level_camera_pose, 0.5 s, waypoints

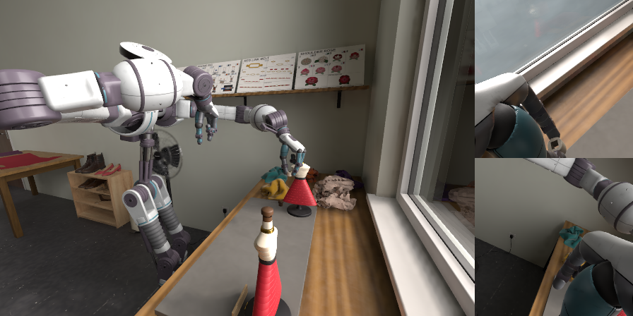R -141 138 903, -17 98 7, 42 0 91, 31, tips 22 22 154, 21 94 155, 9 54 92. L 223 301 910, -12 98 -14, -74 0 67, 8, tips 21 -37 153, 24 -74 155, 9 -56 79. Base. Camera 1378, -1 25 97, 100 4 0
R465535476483598507542500591031t500500500i500500500m500500500 L556575478488598486426500567008t500500500i500500500m500500500 B500500500

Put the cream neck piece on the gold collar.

R465534476483598507542501591031 L571559499492598484411500545000t502490498i501510496
